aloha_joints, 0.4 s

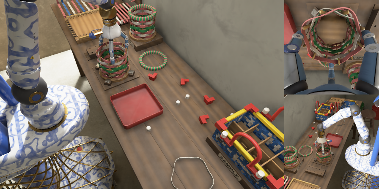R joints -14 16 10 109 -4 55 -34, 445 162 147, 2 1 -100, 50 87 1, 136, tips 0 -81 146, 74 43 144, -54 30 147. Torso joints 476. Base. Camera 195 -593 757, 29 56 -77, 88 -48 -1
[-0.245, 0.274, 0.181, 1.898, -0.062, 0.956, -0.595, 0.96, 0.000, -0.081, 0.146, 0.074, 0.043, 0.144, -0.054, 0.030, 0.147, 0.476, 0.000, 0.000, 0.000]

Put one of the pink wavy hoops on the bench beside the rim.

[-0.244, 0.268, 0.181, 1.899, -0.060, 0.951, -0.596, 0.85, 0.000, -0.045, 0.152, 0.024, 0.014, 0.149, -0.007, 0.009, 0.137, 0.476, 0.000, 0.000, 0.000]
